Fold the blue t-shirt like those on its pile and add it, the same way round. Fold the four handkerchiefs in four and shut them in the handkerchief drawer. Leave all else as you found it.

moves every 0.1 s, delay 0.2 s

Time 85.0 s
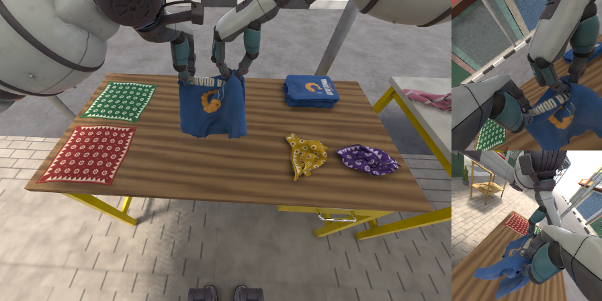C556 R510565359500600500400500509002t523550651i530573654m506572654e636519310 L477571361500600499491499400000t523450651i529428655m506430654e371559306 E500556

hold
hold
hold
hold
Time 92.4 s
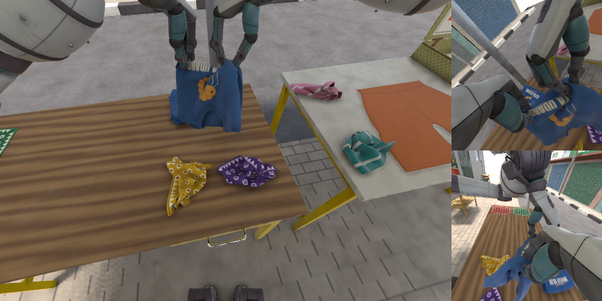C556 R508558360492594467403500525002t522550651i531573654m506573654e632520313 L477563367495598483475483405000t523450652i528429655m506431654e376554311 E500556

hold
hold
hold
hold
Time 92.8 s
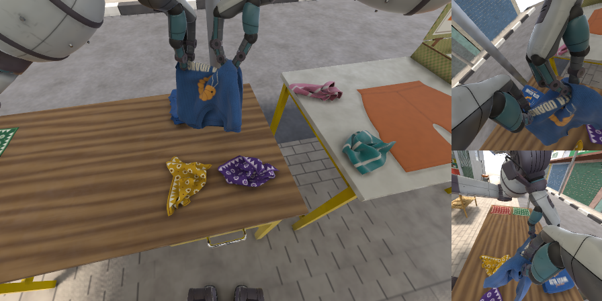C556 R508558360492594467403500525002t522550651i531573654m506573654e632520313 L477563367495598483475483405000t523450652i528429655m506431654e376554311 E500556

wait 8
R491500505499504501500 L493500509500504500500
R482500511498508501500 L487500518500508500500
R477501514498509501500 L482500522499509500500
R477500514499510501500 L482501522499509500500
R477500512498510502500e489494507 L483500522500509500500
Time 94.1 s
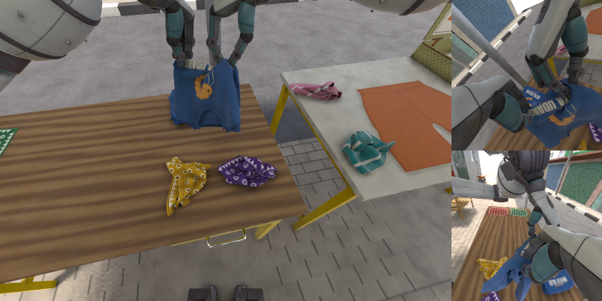C556 R504558362489594466405500530002t522550651i531573654m506573654e629520315 L474563371494598484470483406000t523450652i528429655m506431654e374554310 E500556

R479499512498510502500e488491507 L485499521500510500500
R479500513499510502500 L484499521500510501500
R478501513499510502500 L484500522500509500500
R478501513499510502500 L484500522500509500500
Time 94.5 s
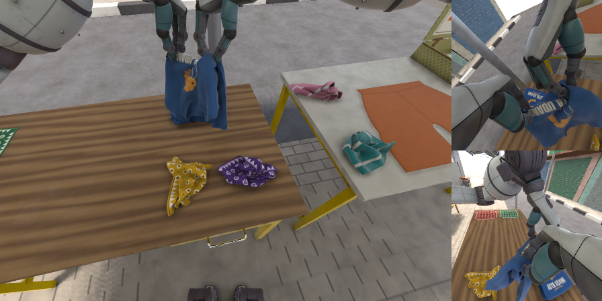C556 R495558367483592465410499543002t521550651i531573654m506573654e624518318 L467563380492598483457481412000t524450652i528429655m506432654e373554309 E500556

R478501513499510501500 L483500522500509500500
R478500513498510501500 L484500521501509500500
R478499512498510502500e485491507 L484499521501509501500
R478500512499510502500e486490506 L484500521500510501500
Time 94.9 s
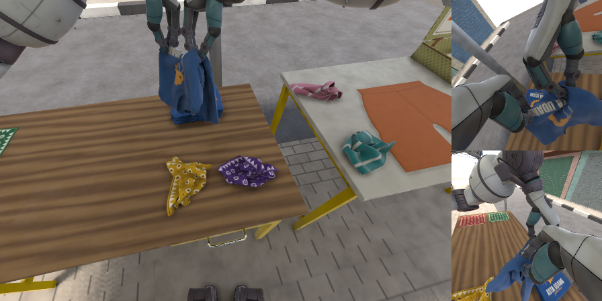C556 R485558373476591466417499555002t521550651i531572654m506573654e619516322 L460563389489598484445481418000t524450652i528429655m506432654e374554309 E500556

R479500513499510502500e485489506 L484499521500510500500
R479501513499510502500 L484501521500509500500
R478500513499510502500t503519493 L483499522500509501500
R477500512499510501500 L483500522500510501500
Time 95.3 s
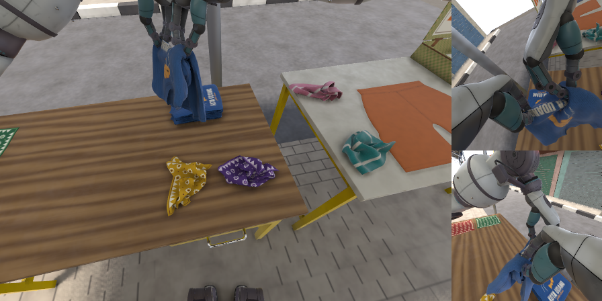C556 R476558378469589467425499566002t521550651i531572654m506573654e612513325 L453563398487598486434480427000t524450652i528429655m506432654e375553311 E500556

R478501512498510501500 L484500521500510501500
R478499513499510502500i499483493m500491496e482487505 L484500521500509501500
R478501512499510502500t504519492e482486504 L484500521500509500500
R476502509499510502500e480485504 L484501517500510500500
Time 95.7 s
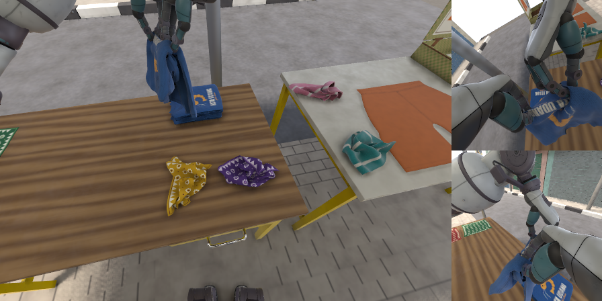C556 R466558384463588469435500576002t521551651i531572654m506573654e604509328 L446563407484598487425480437000t524450652i528429655m506432654e379551314 E500556

R474504506499511502500e479483503 L482503513500510501500
R472505504500511502500e474479503 L482505510500511501500
R471506503500511502500 L482506509500511500500
R471503504500511502500 L483503510501511500500
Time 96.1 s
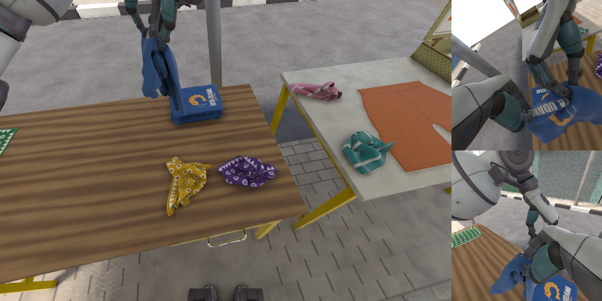C556 R456559388456586472447500585002t521551651i531572654m505573654e596503329 L439564415482598489417479448000t524450652i528429655m506432654e382549317 E500556

R472505504500511502500 L483505510500511501500
R473506504500512502500e467478500 L483505510500511501500
R473505505500512502500e467479499 L483505510500510500500
R471505504500511502500e465484500 L482505510500510500500
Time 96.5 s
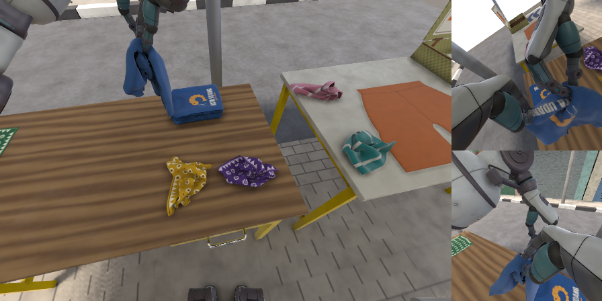C556 R444561390450584479461500592001t520551651i531572654m505573654e584496331 L431566419481598492410479462000t525450652i528428655m506433653e385548319 E500556

R473505504500510502500e467488500 L484504510500510501500
R483504503500507501500 L490502506500507501500
R494501501 L497501502
hold
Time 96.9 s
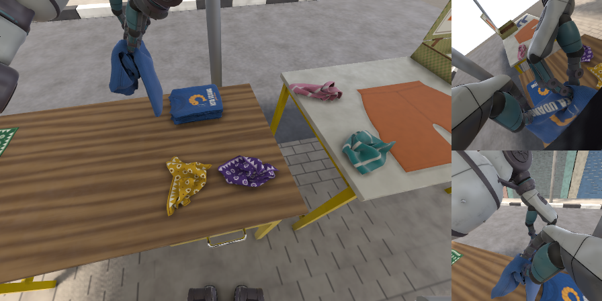C556 R432563392445582486475500597001t521551651i531572654m505573654e570489331 L424568423480598495405479476000t525450652i528428655m506433653e388545321 E500556

hold
hold
hold
R499500500
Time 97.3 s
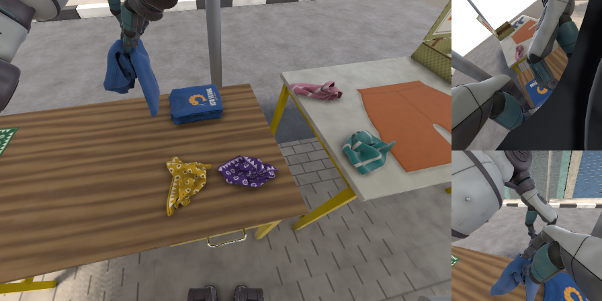C556 R430563392444582487478500598001t521551651i531572654m505573654e568488330 L423568423479598495405479479000t525450652i528428655m506433653e389545322 E500556

R499500500 L499500500
hold
hold
L500500500
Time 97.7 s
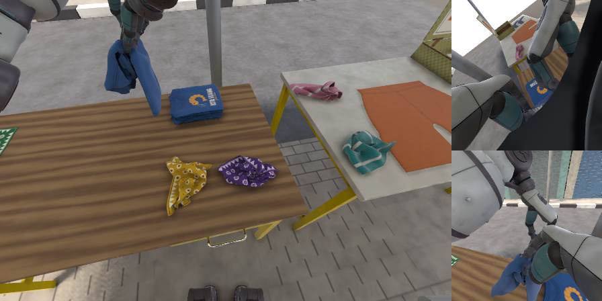C556 R430563392444582487478500598001t521551651i531572654m505573654e568488330 L423568423479598495405479478000t525450652i528428655m506433653e389545321 E500556

hold
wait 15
R506501501 L506499502
R513503503 L512497503
R517504504 L517497504
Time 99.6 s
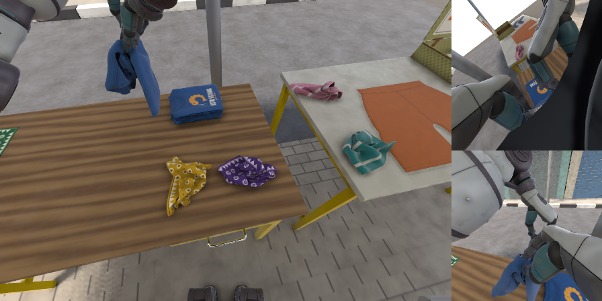C556 R430563392444582488478500598001t521551651i531572654m505573654e568488330 L423568423479598495405479478000t525450652i528428655m506433653e389545321 E500556

R518503505 L517497504e507495504
R516503504 L516497504
R515503504499500500500 L514497504501500499500
R513506502e510502499 L513502503
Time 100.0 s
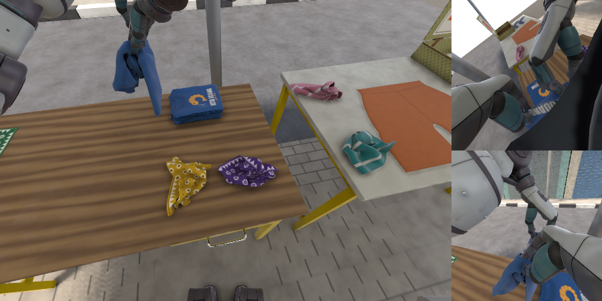C556 R436564394444582488478500598001t521551651i531572654m505573654e573489330 L429567425479598495405479478000t525450652i528428655m506433653e392544323 E500556

R512508502e509502499 L512505503
R511509502e507503500 L512507503
R512509503e508504500 L512508503
R513510503e509505500 L512510503
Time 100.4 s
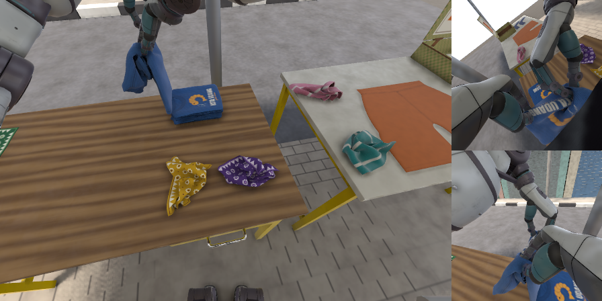C556 R442567395444582487478500598001t521551651i531572654m505573654e578490330 L434568426480598496405480478000t525450652i528428655m506433653e395544325 E500556

R513512503e510508501 L512512502
R513512503e510506500 L511511503
R512511503 L511511503
R512512503 L511513503
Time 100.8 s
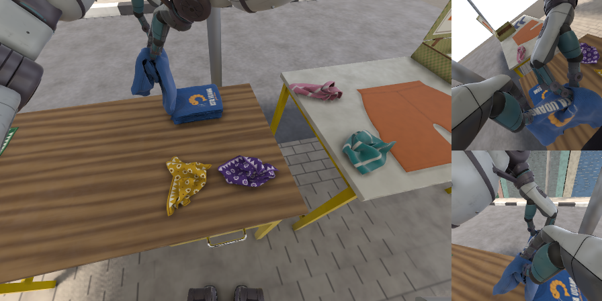C556 R447571396444582487478501598001t521551651i531572654m505573654e581493330 L439572428480598496405480478000t525450652i528428655m506433653e397546326 E500556

R513511503 L511511503
R513512503 L512511503
R513513503 L512512503
R513512503e508506500 L512512503
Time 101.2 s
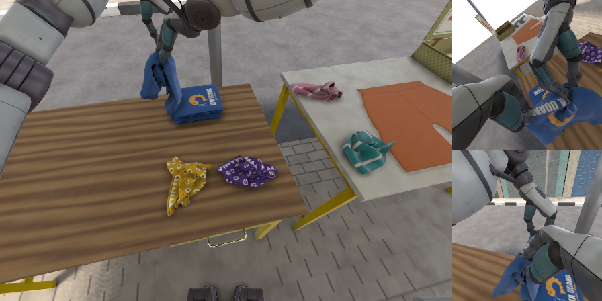C556 R452576398444582487478500598001t521551651i531572654m505573654e585495330 L444577429480598496405480478000t525450652i528428655m506433653e400548327 E500556

R513511503e508504499 L511512503
R513511503e508504499 L512511503
R513514502e509509500 L512513502
R512510504e509506499 L512510503
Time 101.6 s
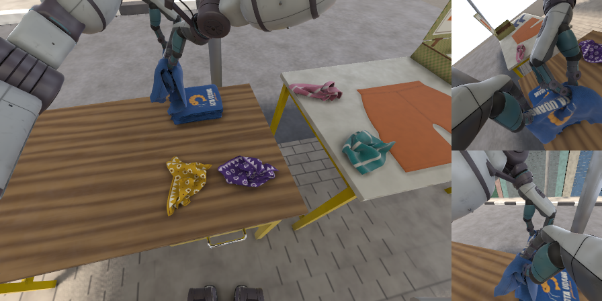C556 R458581399444582487478500598001t521551651i531572654m505573654e589498330 L449582430480598496405480478000t525450652i528428655m506433653e402550328 E500556

R513513503e507507500 L511513503
R513511504e508505499 L511510504
R512512502e509507499 L511511502
R507507501e505506500 L507509501
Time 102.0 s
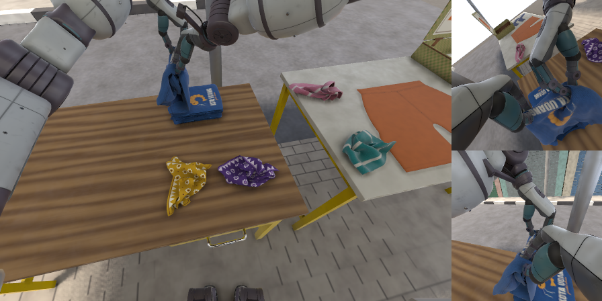C556 R463586400444582487478500598001t521551651i531572654m505573654e592501330 L454587431480598496405480478000t525450652i528428655m506433653e405552329 E500556

R503502501e501501500
Re500500500
R499498500
L500501499
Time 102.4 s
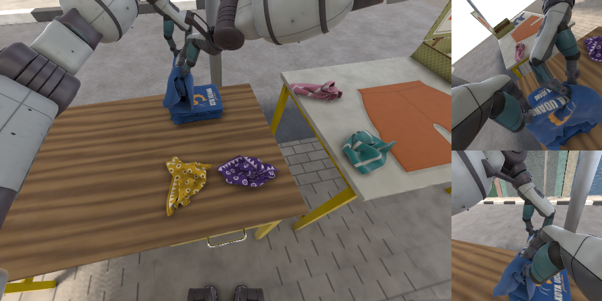C556 R466589401444582487478501598001t521551651i531572654m505573654e594503330 L457590432480598496405479478000t525450652i528428655m506433653e407554329 E500556

R500499500
hold
hold
hold
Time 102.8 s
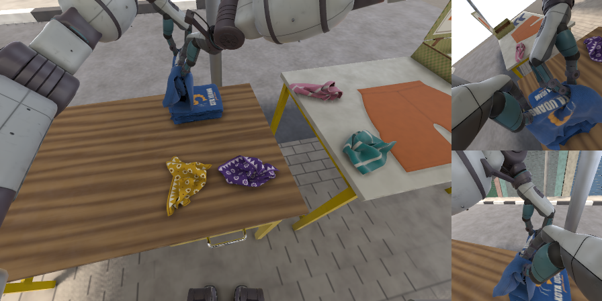C556 R466588401444582487478500598001t521551651i531572654m505573654e595503330 L457589432480598496405480478000t525450652i528428655m506433653e407554329 E500556

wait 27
R503505501 L503505501499500500500
R507509502 L506509501
R509512502e506507500 L508512502500500501500
R510512502e505505500 L508511502
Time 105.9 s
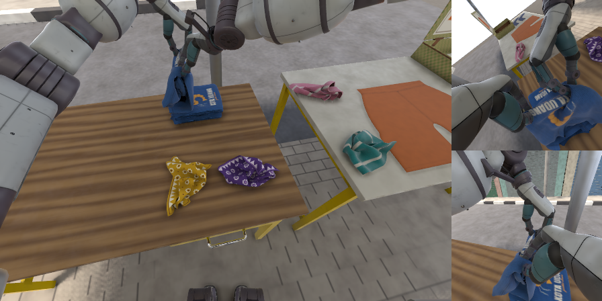C556 R467589401444582487478500598001t521551651i531572654m505573654e595503330 L457590432480598496405480478000t525450652i528428655m506433653e408554330 E500556

R509512502e505505500 L508510502500500501500
R508513502e505509500 L507512501e505503502
R508511502e506509500 L508511502500500501500e506501502
R508511502e506506499 L507510502
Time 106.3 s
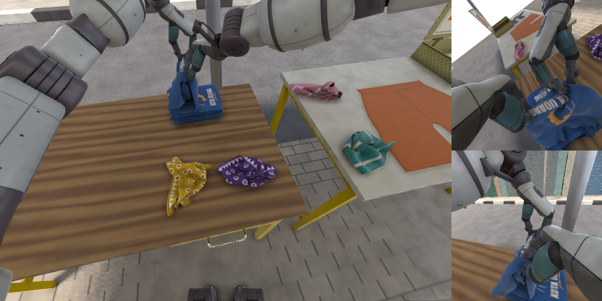C556 R470594402444582487478501598001t521551651i531572654m505573654e597506330 L460595433479598495405478478000t525450652i528428655m506433653e410556330 E500556

R509512502e505508500 L508511501
R509512502e506510500 L507511501500500501500
R509511502501500500500e507508499 L507512502
R508511502e505506499 L508510502
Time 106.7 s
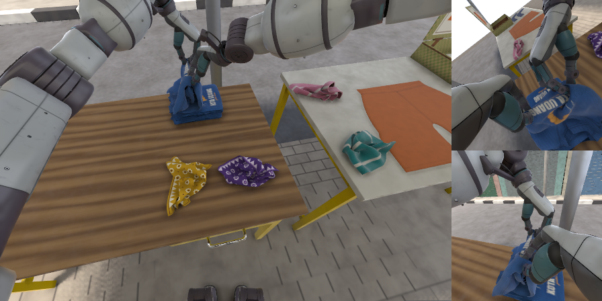C556 R474599403444582487478501598001t521551651i531572654m505573654e599510330 L463600434478597495405477478000t525450652i528428655m506433653e412557331 E500556

R508513501 L508511501499500500500
R507511502 L507510502499500501500
R505508501 L504509501
hold
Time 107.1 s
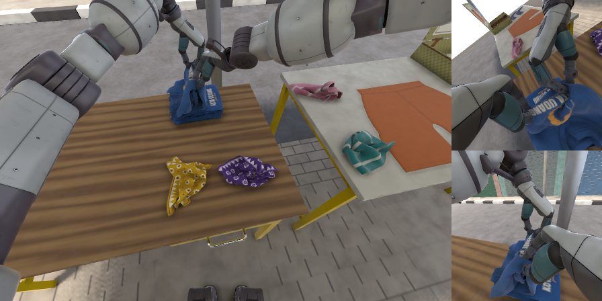C556 R477605404444582488478500598001t521551651i531572654m505573654e601513330 L466605434477597495405477478000t525450652i528428655m506433653e416558332 E500556

hold
hold
hold
hold
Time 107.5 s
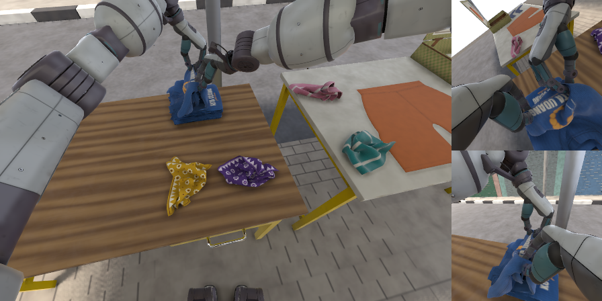C556 R479607404444582488478500598001t521551651i531572654m505573654e602515330 L467607435476597494406475478000t525450652i528428655m506433653e417559332 E500556

R501500500
L501500500
hold
R500499500
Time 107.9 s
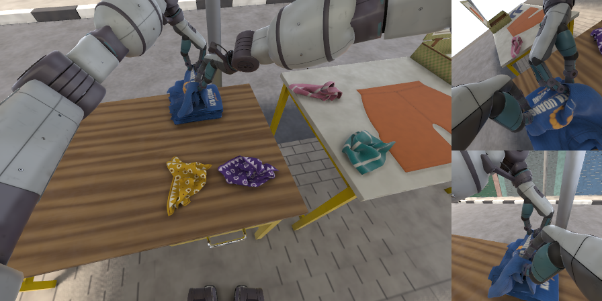C556 R479607404444582488478500598001t521551651i531572654m505573654e602515330 L467607435476597494405475478000t525450652i528428655m506433653e417559332 E500556

hold
hold
hold
hold
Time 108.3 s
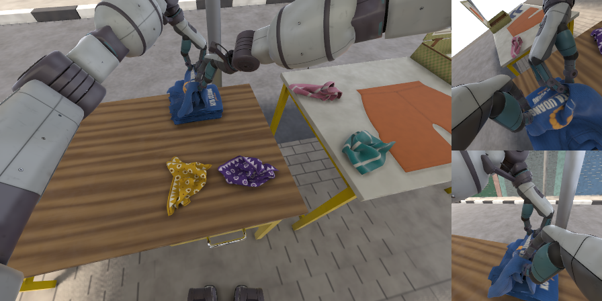C556 R479606404444582488478500598001t521551651i531572654m505573654e602514330 L468607435476597494405476478000t525450652i528428655m506433653e418559332 E500556

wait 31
R503503502500500498500 L503503501500500499500
R507507503501500496500 L506507502501500498500
R508508503501500495500 L508509502501500498500
R509509503501500495500 L508509503501500498500
R508507504501500495500 L508508503
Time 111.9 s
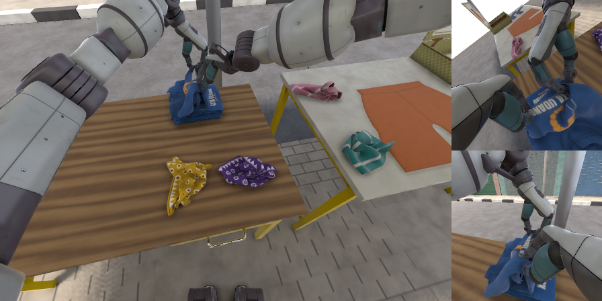C556 R481608405447584488478500598001t521551651i531572654m505573654e601514330 L469609435478597495405477478000t525450652i528428655m506433653e418560332 E500556

R508508504501500495500e499502501 L507509502500500498500
R507507504501500495500e501507501 L508509502501501498500
R508508503501500494500e503507500 L508510502501501498500
R508505504502500495500e501502500 L508507503501500498500
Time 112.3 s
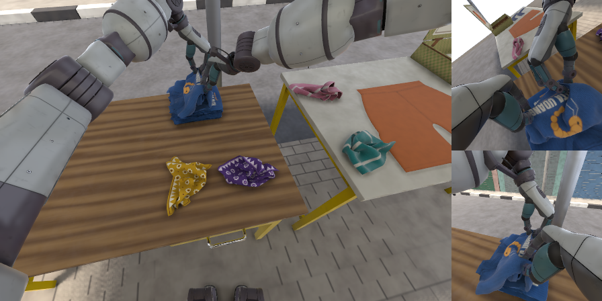C556 R484611407453588489478500597001t521551651i531572654m505573654e601513330 L473612436481598495405480478000t525450652i528428655m506433653e420561332 E500556

R508510502501500494500 L507510501500500498500
R506509502501500493500 L505509502501500497500
R504506503502500492500 L503506502501500496500
R503507502502500492500 L502508501501500496500
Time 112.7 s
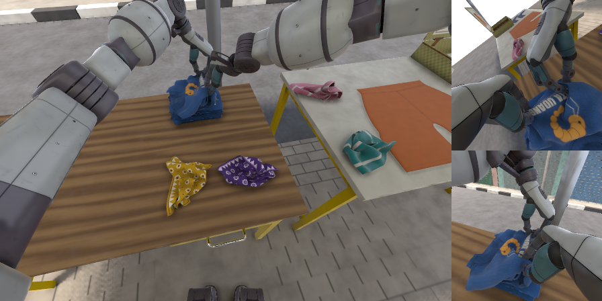C556 R488615408460591491478500597000t521551651i531572654m505573654e600514330 L476615437483599496404483479000t525450652i528428655m506433653e422564332 E500556

R504507502502500492500e494504503 L502508501501500497500
R504507502502500492500e496508503 L503509501501500497500
R505508503502500491500m501492497e495507503 L503508501501500496500
R504508502502500491500e492501503 L503509501501500496500
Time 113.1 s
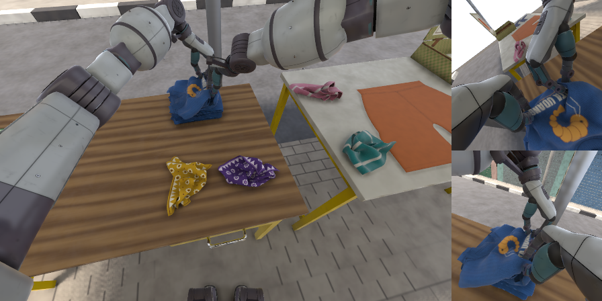C556 R490618409471596493478500597000t520551651i531572654m505572654e598514331 L477619438488599497403488478000t525450652i528428655m506433653e423566332 E500556

R503506503502500492500 L502507501501500497500
L501505500
L500502500500500499500
R501500500500500499500
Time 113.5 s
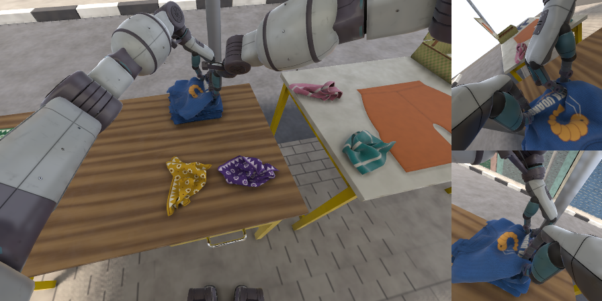C556 R492621410482598496478500598000t520551651i531572654m505572654e595515333 L479622438493600498403493478000t525450652i528428655m506433653e423569331 E500556

hold
R499500500500500500500
R499500500
hold
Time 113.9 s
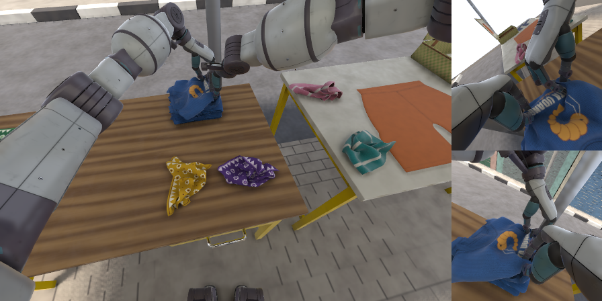C556 R492621410483598496478500598000t520551651i531572654m505572654e594515333 L479622438493600498403493478000t525450652i528428655m506433653e423569331 E500556

hold
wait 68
R494493497 L495493498
R487486495 L490485497
R483481493 L486480496500500501500
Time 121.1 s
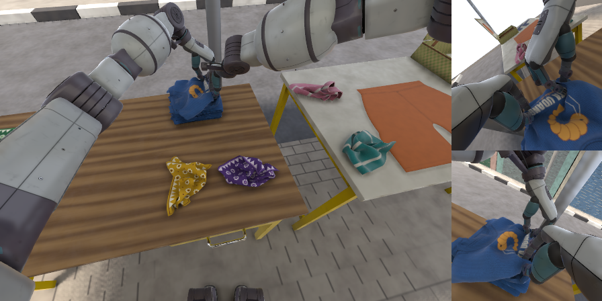C556 R492621410483598496478500598000t520551651i531572654m505572654e594515333 L479622438493600498403493478000t525450652i528428655m506433653e423569331 E500556

R483482492e491486500 L487481495
R484482493 L487482496
R484481494 L487482496
R484482494 L488481496
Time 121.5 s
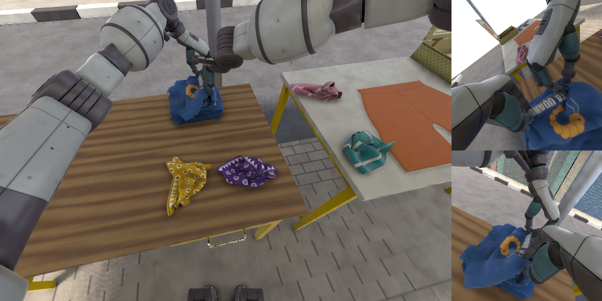C556 R485613407483598496478500598000t520551651i531572654m505572654e592511333 L473614436492600499403492478000t525450652i528428655m506433653e418567330 E500556

R484481494 L488481496500500501500
R485482495500500498500e488486500 L487481496500500500500e488490498
R485482496501500497500e484485500 L488482497500500498500
R485482496501500496500e482484500 L487483497
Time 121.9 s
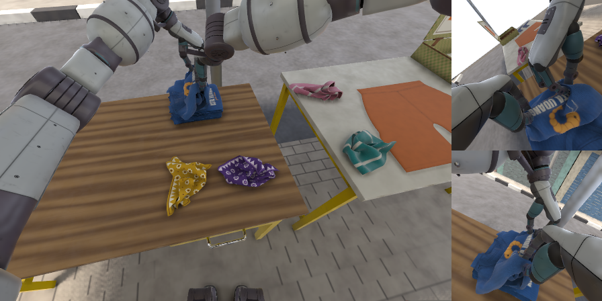C556 R479606405483598496478500598000t520551651i531572654m505572654e588507333 L468606434492600499403492478000t525450652i528428655m506433653e412565329 E500556

R485483496501500496500e484487500 L487486497500500498500
R485481497501500496500e485486499 L488482498501500497500
R486481497501500496500e482485499 L488482497500500497500
R486484496500500496500 L488485495500500498500
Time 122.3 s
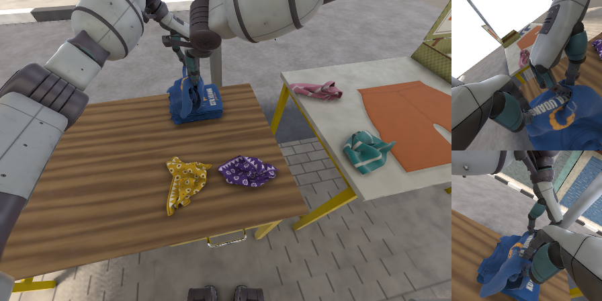C556 R473598403488599498478500598000t520551651i531572654m505572654e582501333 L463599433495600499403495478000t525450652i528428655m506433653e407563328 E500556

R485482496501500496500e488494500 L488482497500500498500
R486481497501500496500e492502502 L487483497500500497500
R486482496501500497500 L488484497
R485482497500500498500 L487483497500500499500
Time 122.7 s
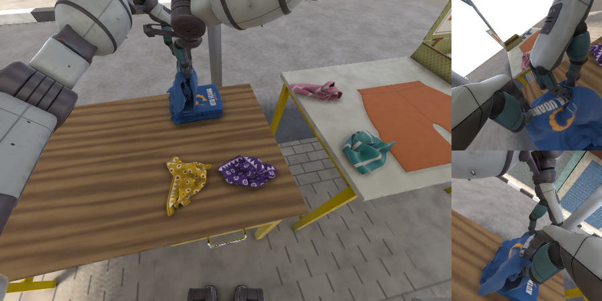C556 R467591402494600499478500598000t520551651i531572654m505572654e576496333 L458592432498600500403498478000t525450652i528428655m506433653e403561326 E500556

R484482496 L487482497
R484482496500500499500 L485483496
R484483496 L486484496
R484483496500499499500e485490498 L486484497
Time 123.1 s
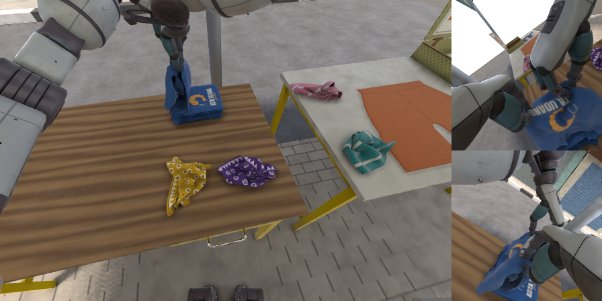C556 R461583400496600499478500598000t520551651i531572654m505572654e571495333 L452585431500600500403500478000t525450652i528428655m506433653e399559325 E500556

R484483496500500499500 L486484497
R484481496501500499500 L486484497
R484482496 L486484496
R484482496500500499500 L486483496
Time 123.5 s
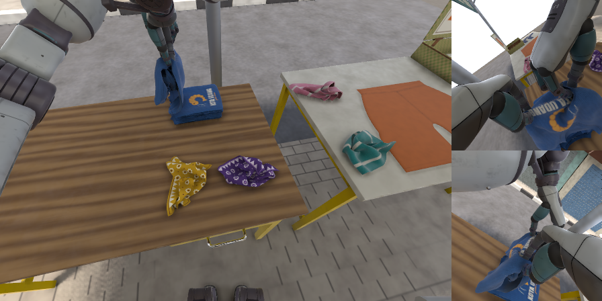C556 R454576398498600499478500598000t520551651i531572654m505572654e565491332 L446578429500600500403500478000t525450652i528428655m506433653e396556324 E500556

R485483496 L486483496
R484482497e486490496 L486484497
R484483496500500499500 L486484497
R484486493 L485487493e489493494
